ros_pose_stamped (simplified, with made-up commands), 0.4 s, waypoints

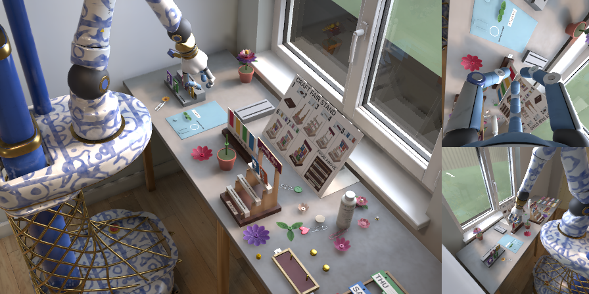R 454 87 216, 33 6 -94, 94 -6 33, 21, tips 0 -19 146, 16 9 146, -16 9 146. Base. Camera -213 -1244 1320, 35 64 -69, 88 -48 0
pose: {position: {x: 0.4538, y: 0.0869, z: 0.2162}, orientation: {x: 0.712, y: 0.680, z: 0.144, w: 0.094}}
gripper: {position: 0.0211}
thumb: {thumb_x: 0.0000, thumb_y: -0.0190, thumb_z: 0.1465}
index: {index_x: 0.0158, index_y: 0.0089, index_z: 0.1461}
middle: {middle_x: -0.0161, middle_y: 0.0090, middle_z: 0.1464}
base: {forward: 0.0000, left: 0.0000, turn_left: 0.000}

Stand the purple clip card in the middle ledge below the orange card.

pose: {position: {x: 0.4582, y: 0.2301, z: 0.1902}, orientation: {x: 0.706, y: 0.693, z: 0.133, w: 0.053}}
gripper: {position: 0.0213}
thumb: {thumb_x: 0.0000, thumb_y: -0.0191, thumb_z: 0.1465}
index: {index_x: 0.0156, index_y: 0.0096, index_z: 0.1461}
middle: {middle_x: -0.0165, middle_y: 0.0091, middle_z: 0.1465}
base: {forward: 0.0001, left: 0.0001, turn_left: 0.000}
